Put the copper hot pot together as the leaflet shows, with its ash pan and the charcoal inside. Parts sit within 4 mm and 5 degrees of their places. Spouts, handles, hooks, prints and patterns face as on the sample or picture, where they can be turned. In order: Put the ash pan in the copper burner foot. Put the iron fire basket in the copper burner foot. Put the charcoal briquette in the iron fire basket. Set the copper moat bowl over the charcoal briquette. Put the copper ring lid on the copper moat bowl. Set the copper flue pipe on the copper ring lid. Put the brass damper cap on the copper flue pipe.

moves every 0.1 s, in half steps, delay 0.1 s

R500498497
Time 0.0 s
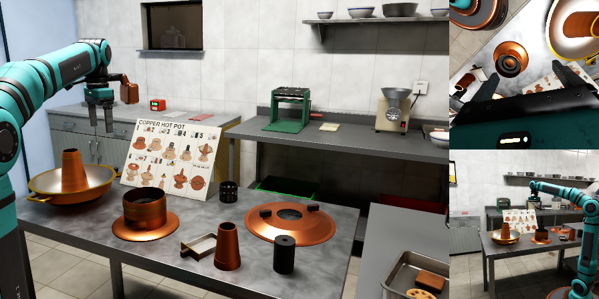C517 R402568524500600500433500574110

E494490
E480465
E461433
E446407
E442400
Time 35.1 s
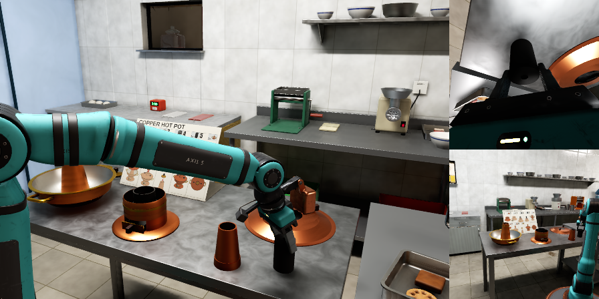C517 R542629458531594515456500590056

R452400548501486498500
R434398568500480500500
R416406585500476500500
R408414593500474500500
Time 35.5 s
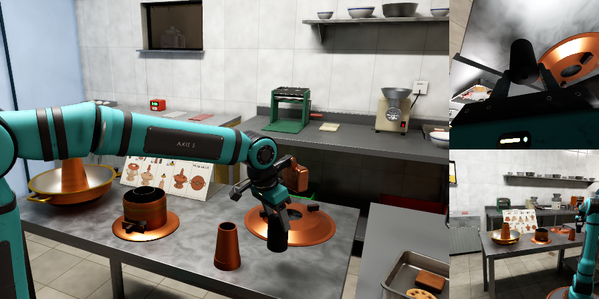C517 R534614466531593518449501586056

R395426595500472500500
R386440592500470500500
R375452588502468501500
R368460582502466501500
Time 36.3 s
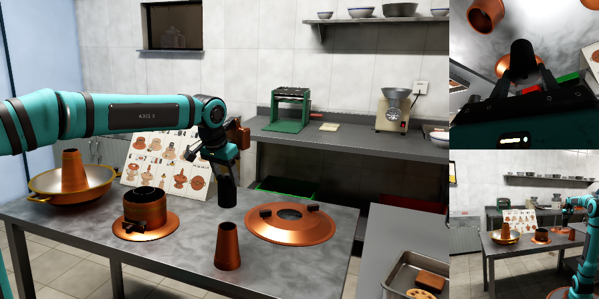C517 R497598493523593527423501564056

R352480562500466500500
R351482561500466500500
R352484559501466502500
R351484558501468502500
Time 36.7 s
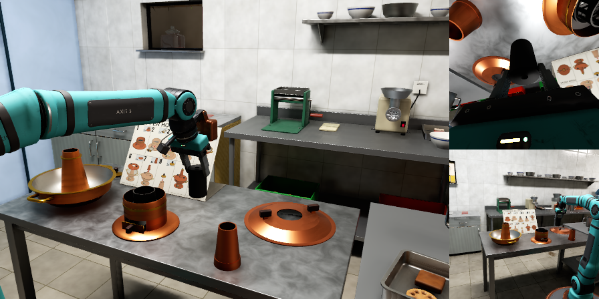C517 R474595503519593530413501549056

R352486559501470502500
R352490557501474502500
R359494552501478502500
R371500548501482502500
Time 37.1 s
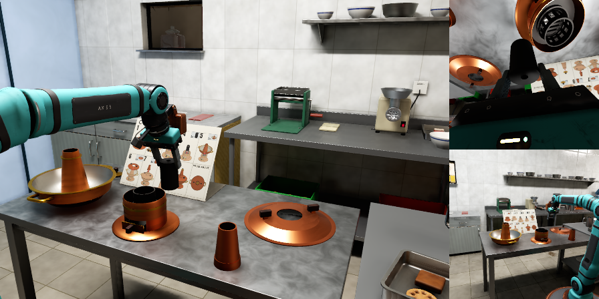C517 R452593512513594533406501535056

R396506537501488502500
R423512528501492502500
R454512514
hold
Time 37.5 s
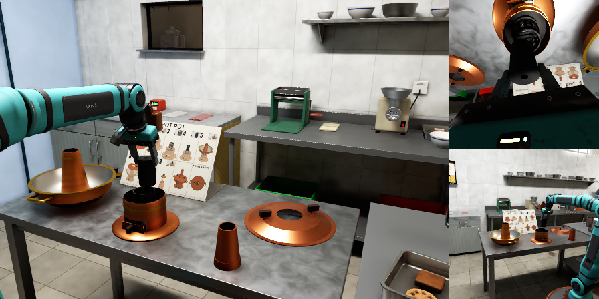C517 R436595518511594534404501528056

R492502500
hold
hold
hold
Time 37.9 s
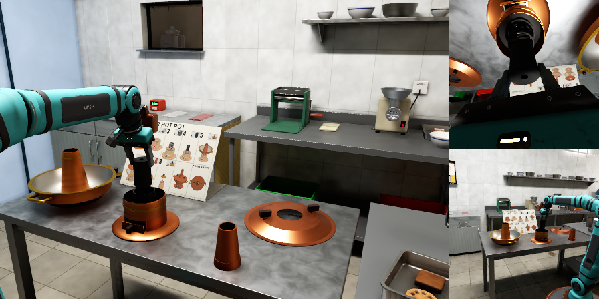C517 R434596519510594534404500528056

hold
hold
R501496496
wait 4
R500514500
R500530500502500499500
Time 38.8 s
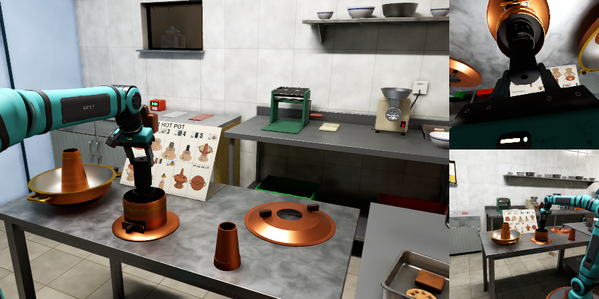C517 R434595518510594534404500528056

R500552500
R500562500
R499570498
R499570498
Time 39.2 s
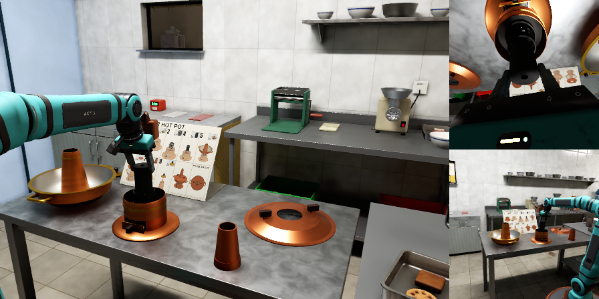C517 R434604519510593534404500528056

R499560496
R499546498
R499532498
R499522498
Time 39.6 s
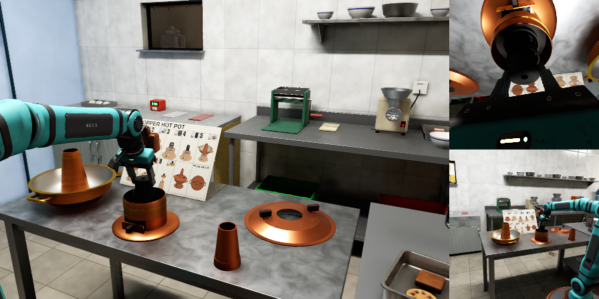C517 R434613519510593534404500528056

hold
R499504498
hold
hold
R499496498
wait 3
R499498498500500500516
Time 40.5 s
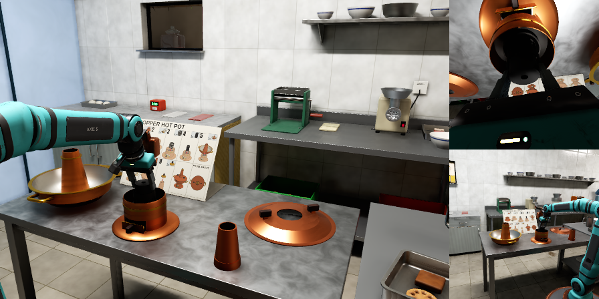C517 R434616519510593534404500528056

hold
hold
hold
R499492496
R498476494
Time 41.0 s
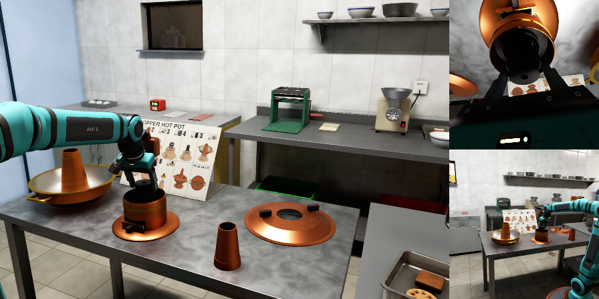C517 R434616519510593534404500528072

R493456492500498500500
R487430491500494500500
R472414498500486500532
R449404512502478499500
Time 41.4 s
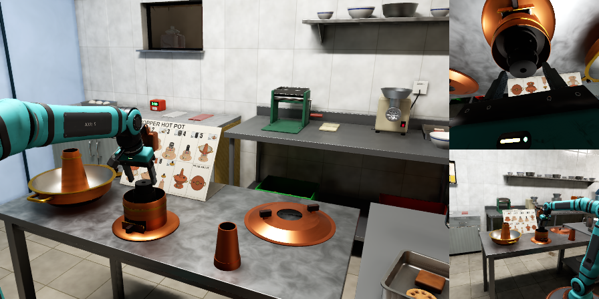C517 R433607518509593534403500525078

R425404530502468499500
R404414547500460500500
R391428559500454500500
R384444567500452500500
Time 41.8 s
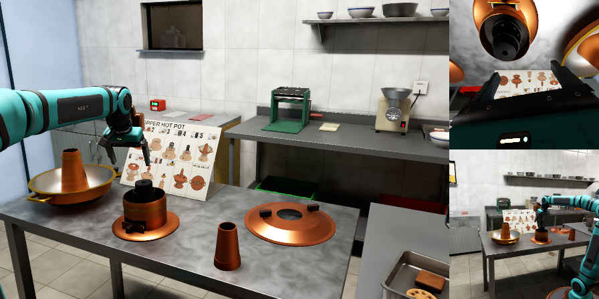C517 R420593524503593536400501506104

R382460570502450500500
R382470570502450502500
R383480570502448502500
R383486570502448502500
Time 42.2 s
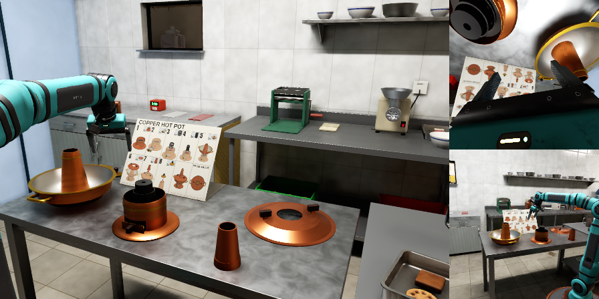C517 R401588535493593536402501479104

R382490573502448502500
R381492574501448502500
R378496577501450503500
R377502579501452503500
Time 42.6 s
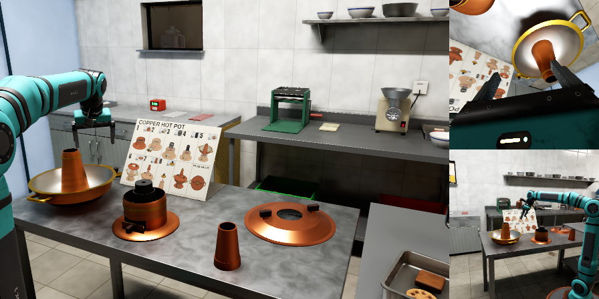C517 R383586547483593533412501453104

R376508579501454503500
R383516575501460503500
R398522567502468501500
R422530553502478501500
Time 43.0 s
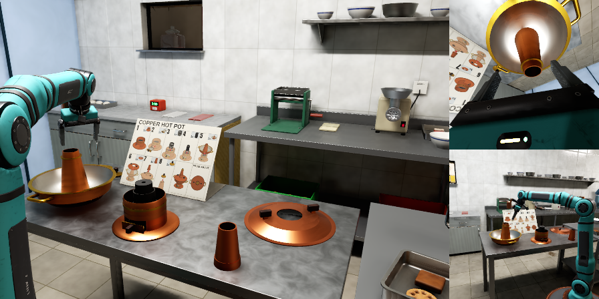C517 R364588560476593528425500434104

R446530535502486501500
R469520518
R486510506500496500500
hold
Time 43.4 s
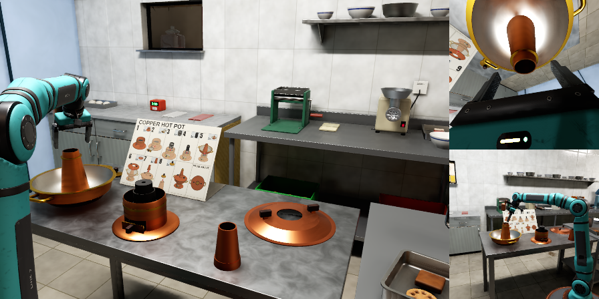C517 R357593564474593527429500430104

hold
R497512503
R493526507
R487546513
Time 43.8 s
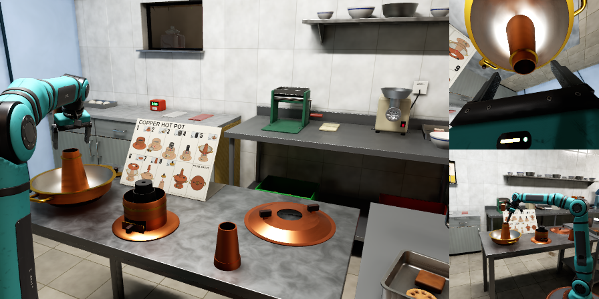C517 R357594565474593526429500429104

R483560517501500501500
R482568518
R480572517
R482562516
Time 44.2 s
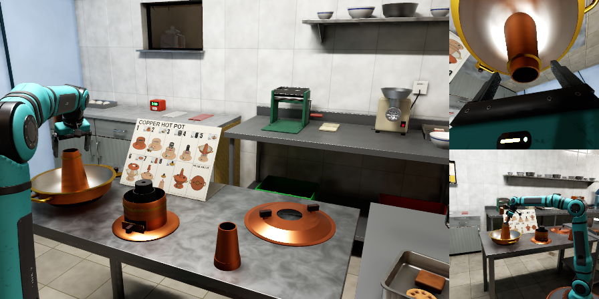C517 R354605568474593527429500429104

R484550513
R490530507
hold
hold
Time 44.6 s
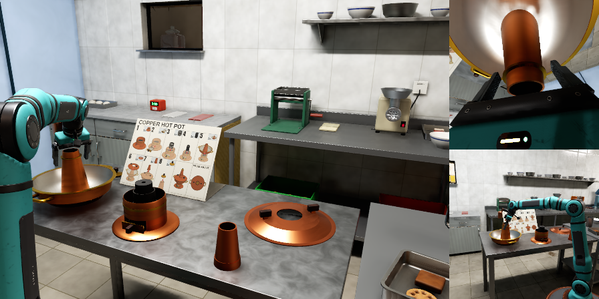C517 R352612570474593527429500429104

hold
R500498497500500500460
R500498497500500500460
R500498497500500500460
R500498497500500500460
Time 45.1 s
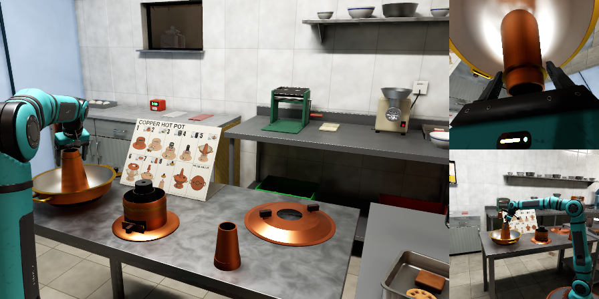C517 R352612570474593527429500429075

R500498497500500500490
R500498497500500500490
R500498497500500500490
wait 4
R499482499
R500464497500502500500
R503438494500508500500
R510412490501516501500
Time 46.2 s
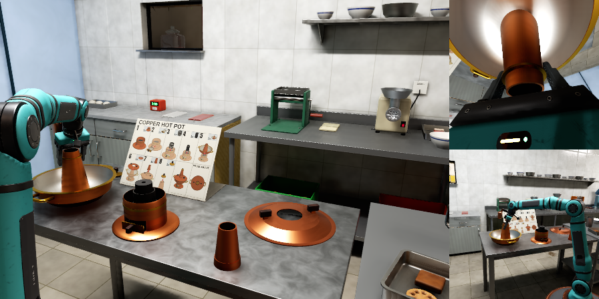C517 R352611570474593526429500430075

R527386481503526500500
R543380472501534501500
R557378465503540500500
R567384459503544500500
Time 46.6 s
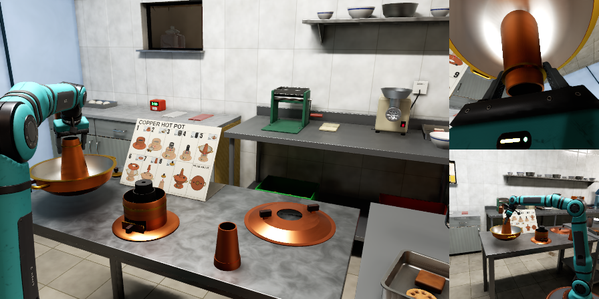C517 R356595568478593530419500441075

R571398456503548499500
R576408454502548501500
R578422452500548500500
R582432450500548500500
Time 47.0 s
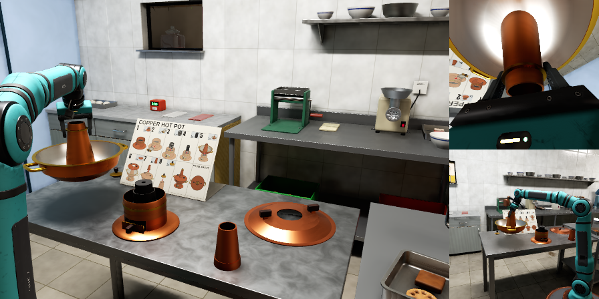C517 R368580562487593535406500465075

R583444448500548500500
R585450446502550501500
R586458445502548500500
R587462444502548500500
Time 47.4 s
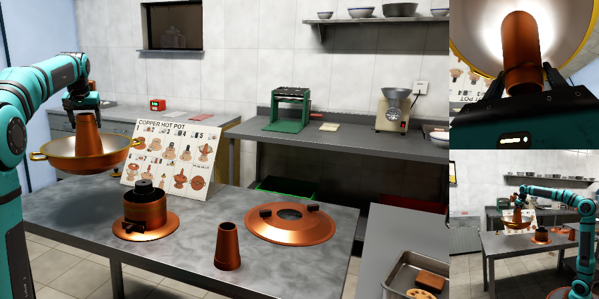C517 R381572554497593537400500492075

R589468442500548500500
R589470442500548500500
R591474440500550500500
R591476439502548500500
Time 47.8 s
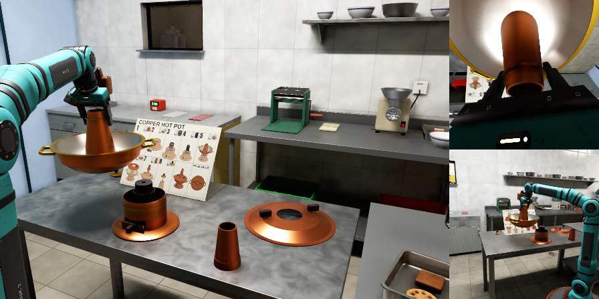C517 R395568546507593536402500519075

R596478436502548500500
R599480434502548499500
R604484430500550500500
R609486427500548500500
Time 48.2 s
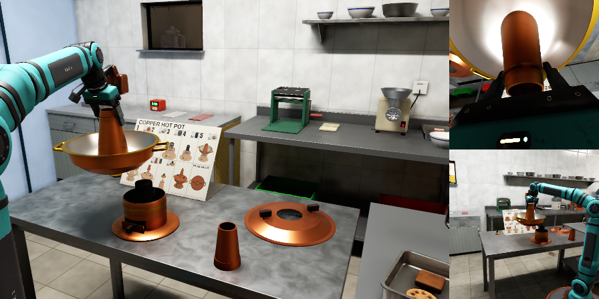C517 R410566536517593534411500545075

R611490427500544500500
R606494428501540502500
R592500436500532500500
R576508447500524500500
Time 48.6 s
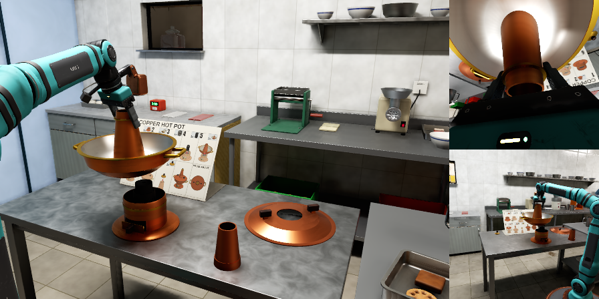C517 R427566525525593528425500566075

R552516462500514500500
R531526475500508500500
R514534486
R504534493
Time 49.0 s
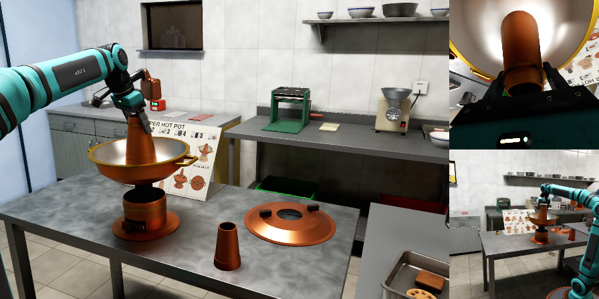C517 R436569520527593526431500572075

R501524496
hold
hold
hold
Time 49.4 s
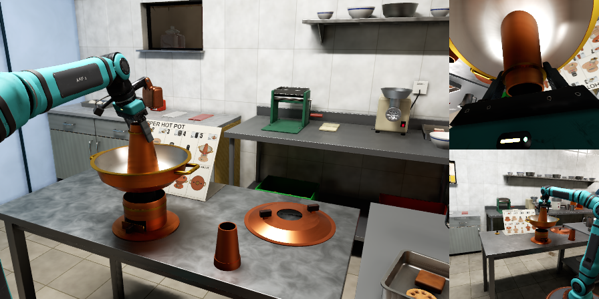C517 R436574520527593525431500573075

hold
R497506497
R494524497
R494542497499502501500
R496552496
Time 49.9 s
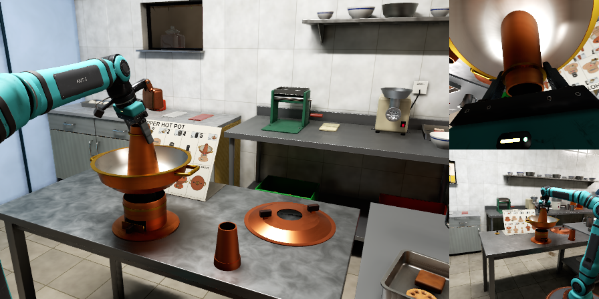C517 R436577520527593526431500573075

R498546496
R501536496500500500500
R500522494
R498514496
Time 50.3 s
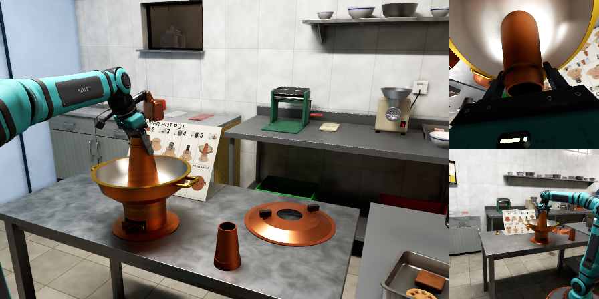C517 R436586520527593525432500573075

hold
R498500496
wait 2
R500492497
hold
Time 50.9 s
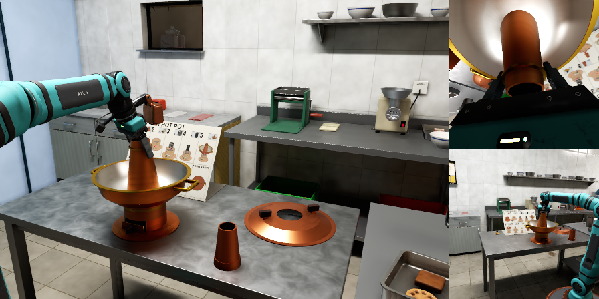C517 R436587520527593525432500573075

hold
hold
hold
hold
hold
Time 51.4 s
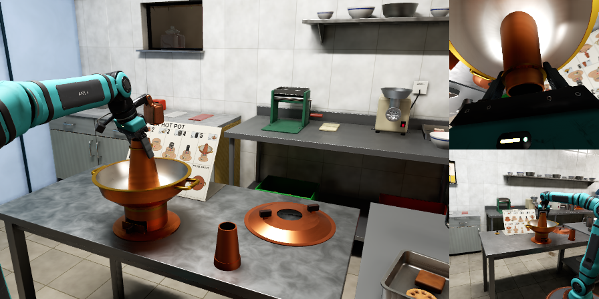C517 R436587520526593525432500573075

R498490496
R500496497501500499516
hold
hold
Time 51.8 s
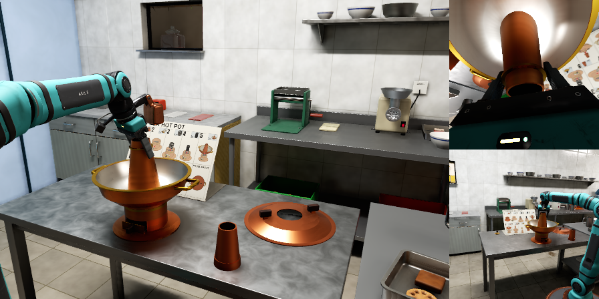C517 R436587520527593525432500573091

hold
R500498497
R497486494
R496468493
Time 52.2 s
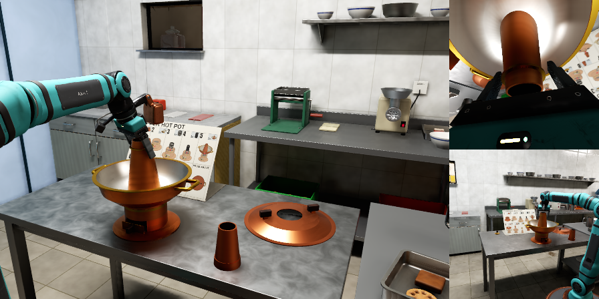C517 R436587520527593525432500573091

R491440489
R490418488
R491404486500498500500
R501404484499498501475
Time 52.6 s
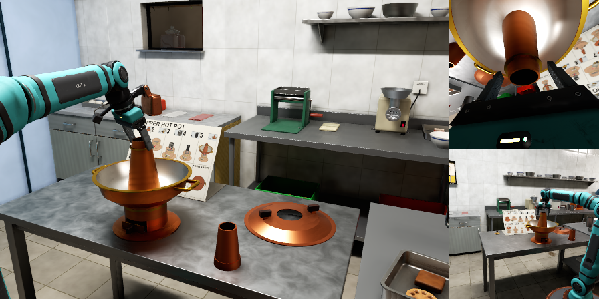C517 R434576518527593526432500573091

R526412486499494501500
R558426489500490500500
R595448491500486500500
R622470494501482499500
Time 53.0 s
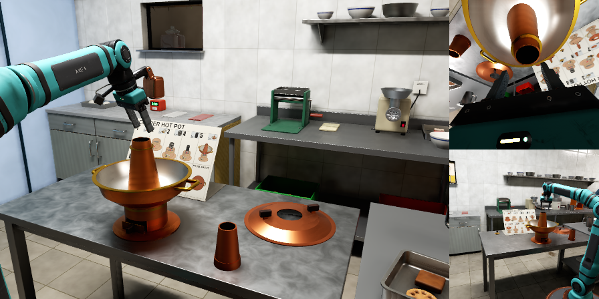C517 R441564517526593526428500570066

R637496495501478499500
R643516498501476499500
R643532500502474499500
R641542502502472499500
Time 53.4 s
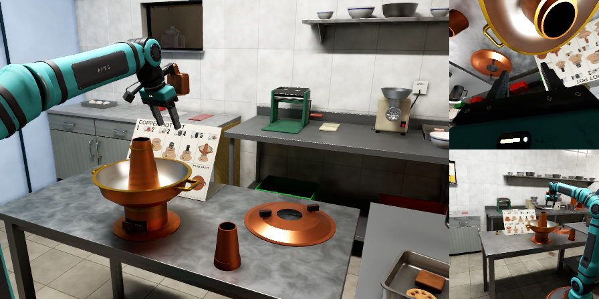C517 R463565517522593530420499560066

R640552503502470499500
R636556503501468497500
R635560505501468497500
R634562504501468497500
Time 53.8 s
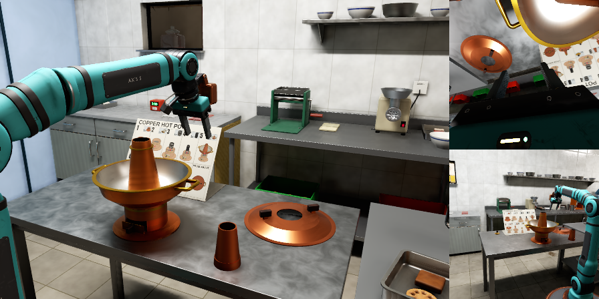C517 R485574518517593533411500545066

R633564506502466499500
R632564506502466499500
R631564505502466499500
R633564505502466499500
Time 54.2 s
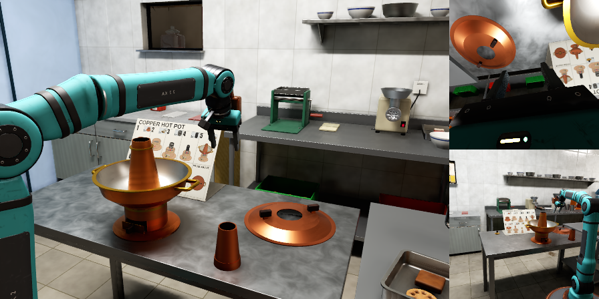C517 R506584519510592537404499528066

R631564505502466499500
R631564505502466500500
R631566505500466498500
R632566505500468498500
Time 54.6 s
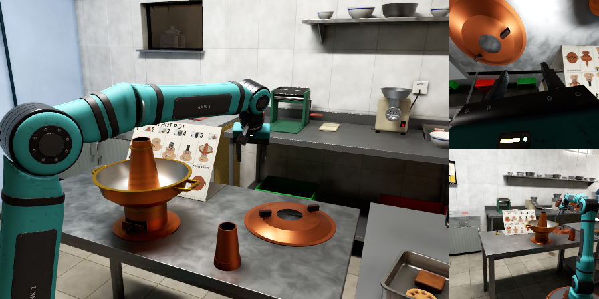C517 R527594520503592539400499509066

R631568506500468498500
R629568508502470500500
R628568507502472500500
R628570509502474500500
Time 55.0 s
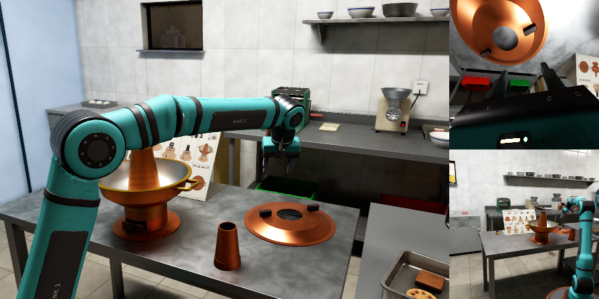C517 R548605521497592539400500492066

R628572510500474500500
R626574510500476500500
R615576513500480500500
R599574512500484498500
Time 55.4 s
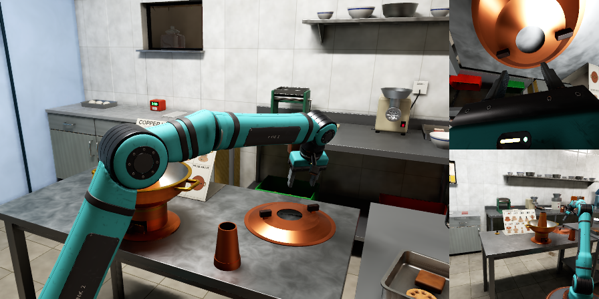C517 R568617523491592538402499479066

R572566516500490498500
R548554515
R524534510
hold
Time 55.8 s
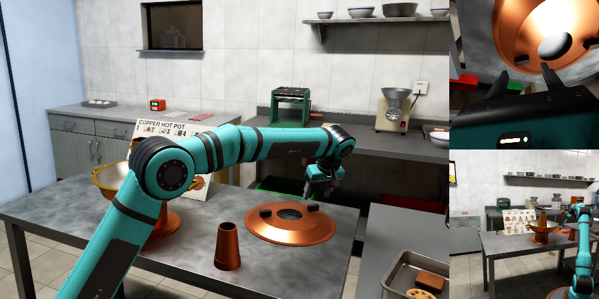C517 R578627526490592538403500474066

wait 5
R498496501
hold
hold
hold
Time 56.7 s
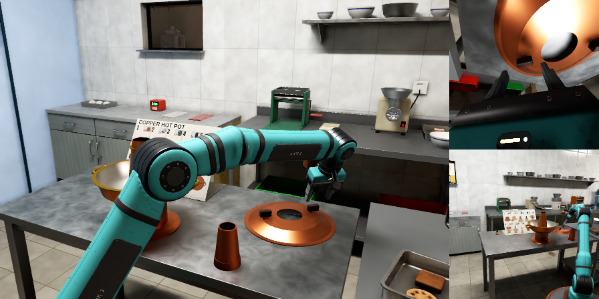C517 R579628526490592538403500475066

R495510505
R493526511
R489546518
R490556524
R490556524
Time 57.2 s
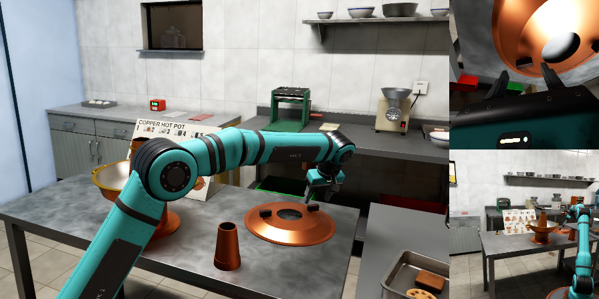C517 R578633528490592538403500475066

R491548520
R493530513
hold
hold
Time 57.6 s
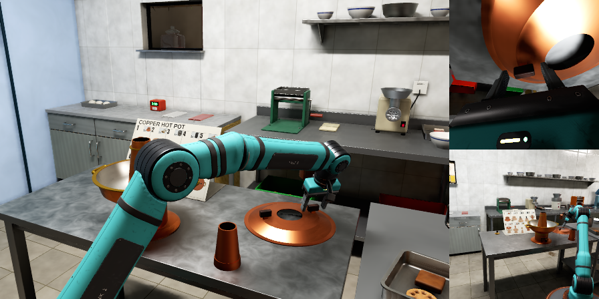C517 R577640531490592538403500475066

R498498501
R498498501502500501460
R498498499502500501460
R498498499500500500460
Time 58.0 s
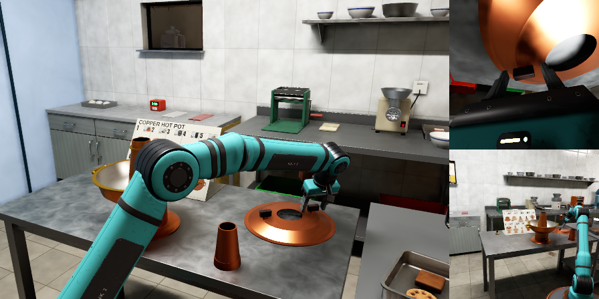C517 R577641531490592538403500475047

R498496499500500500461
hold
hold
R498496499
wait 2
R498496499500500500500
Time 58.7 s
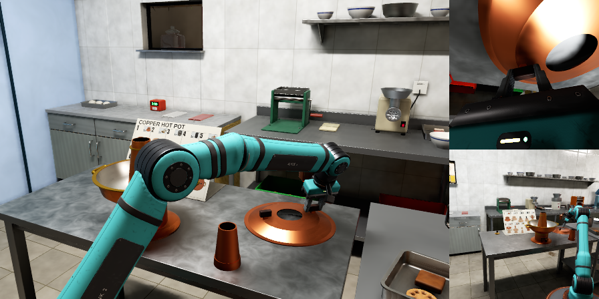C517 R577641531490592538403500474040

R498496499
hold
R498494499
R498480499
R496464499
R488438497
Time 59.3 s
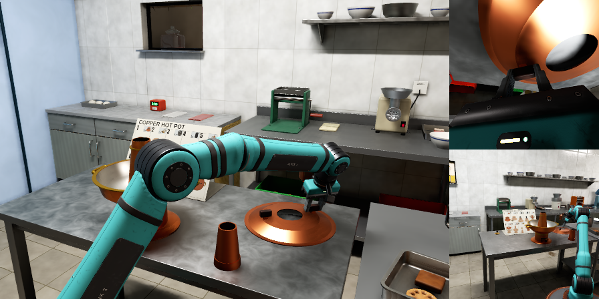C517 R577640531490592539403501474039

R479420494499502502500
R461402492499506502500
R443390489499508502500
R425382487500512502500
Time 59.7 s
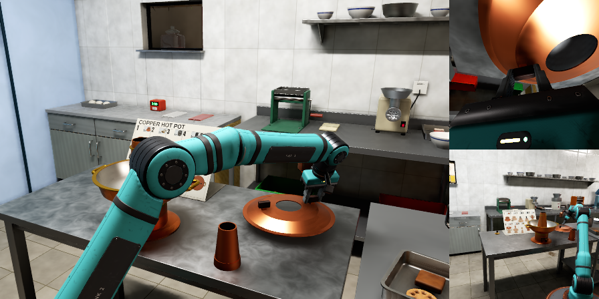C517 R574628530491592539403500476039

R415378484500514502500
R409378484500516502500
R405378483500516502500
R405378485500518502500
